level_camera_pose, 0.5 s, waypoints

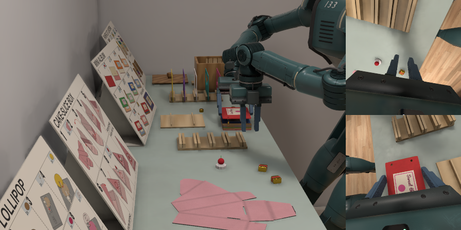R 203 549 1856, -1 77 -64, -100 0 1, 93. L 211 506 1553, 1 100 -1, 100 -1 4, 25. Base. Camera 597, 0 29 96, 100 2 0
R551637714499577436400500501093 L553627638501600499600499504025 B500500500

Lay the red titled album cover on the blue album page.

R551640711498577436400499501090
